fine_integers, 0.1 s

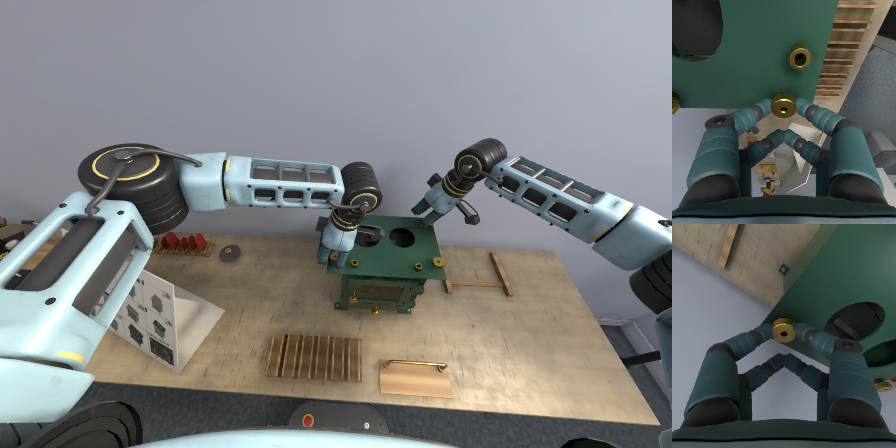R 577 -210 299, 21 16 -96, -61 79 0, 16, tips 18 -16 130, 19 16 131, -19 5 126, -19 -5 126. L 440 40 298, 0 26 -96, -100 -1 0, 16, tips 20 16 130, 19 -17 131, -19 -5 126, -19 5 127. Base. Camera 132 2 785, 64 4 -77, 6 -100 0
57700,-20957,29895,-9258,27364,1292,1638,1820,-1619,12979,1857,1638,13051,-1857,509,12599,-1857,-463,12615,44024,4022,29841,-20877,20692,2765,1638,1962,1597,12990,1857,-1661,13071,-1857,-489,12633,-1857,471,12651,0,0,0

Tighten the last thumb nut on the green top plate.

57879,-21206,29994,-6599,28098,833,161,1846,968,11554,1857,-2203,10409,-1857,-1967,10725,-1857,2009,10745,44303,4008,29879,-18850,22460,2416,149,1921,-1185,11579,1757,2556,10066,-1857,2287,10608,-1857,-2315,10619,-4,-2,3
